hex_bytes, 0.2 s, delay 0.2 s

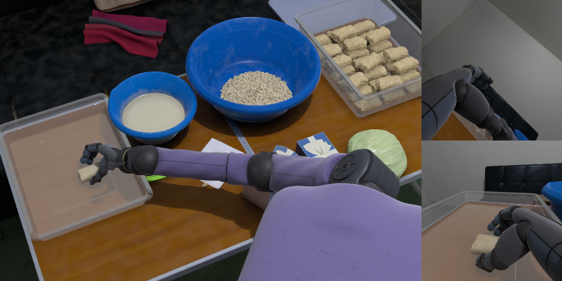R -317 1316 976, -66 73 -18, -36 -9 93, 49, tips 17 7 106, 26 72 107, 7 72 107. L -204 1063 492, 39 -10 92, 90 23 -36, 83, tips 17 11 104, 26 -92 107, 7 -92 107. Camera 1342, 0 78 63, 100 0 0

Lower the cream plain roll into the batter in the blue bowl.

800800800800800800B37801843800800800800800800800800800800800800800000800800800800800800800800800
